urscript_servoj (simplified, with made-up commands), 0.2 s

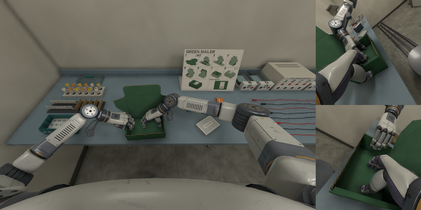R joints 60 25 -88 87 97 -50 -36, 439 37 19, -22 4 -97, 2 100 3, 70, tips 15 4 124, 21 89 125, 4 89 125, -12 90 121, -27 91 109. L joints 14 50 -30 108 91 -65 -62, 414 175 45, 2 -21 -98, -7 98 -21, 9, tips 15 -37 123, 20 -60 125, 4 -62 123, -12 -62 121, -28 -62 109. Torso joints 731. Base. Head 0 52. Camera 123 0 636, 62 0 -79, 0 -100 0
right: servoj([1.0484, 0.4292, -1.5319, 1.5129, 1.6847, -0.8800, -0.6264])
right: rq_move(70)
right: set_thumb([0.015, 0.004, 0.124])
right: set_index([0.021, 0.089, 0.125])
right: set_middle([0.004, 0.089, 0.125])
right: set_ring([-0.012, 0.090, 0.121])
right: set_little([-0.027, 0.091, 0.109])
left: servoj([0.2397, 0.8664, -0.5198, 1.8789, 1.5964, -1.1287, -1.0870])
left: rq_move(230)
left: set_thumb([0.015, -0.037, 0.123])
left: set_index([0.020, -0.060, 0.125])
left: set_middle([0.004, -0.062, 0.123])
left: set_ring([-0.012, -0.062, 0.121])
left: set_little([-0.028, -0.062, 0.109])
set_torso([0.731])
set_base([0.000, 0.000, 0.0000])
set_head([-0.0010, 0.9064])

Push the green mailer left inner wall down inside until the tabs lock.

right: servoj([1.0374, 0.4182, -1.5469, 1.4848, 1.6844, -0.8931, -0.6320])
right: rq_move(77)
right: set_thumb([0.017, 0.006, 0.124])
right: set_index([0.021, 0.088, 0.125])
right: set_middle([0.004, 0.089, 0.127])
right: set_ring([-0.012, 0.090, 0.122])
right: set_little([-0.027, 0.092, 0.108])
left: servoj([0.2683, 0.8506, -0.5462, 1.8799, 1.5546, -1.1398, -1.0467])
left: rq_move(255)
left: set_thumb([0.016, -0.042, 0.121])
left: set_index([0.020, -0.056, 0.123])
left: set_middle([0.005, -0.060, 0.123])
left: set_ring([-0.012, -0.061, 0.120])
left: set_little([-0.029, -0.062, 0.109])
set_torso([0.730])
set_base([0.000, 0.000, -0.0003])
set_head([-0.0030, 0.9066])
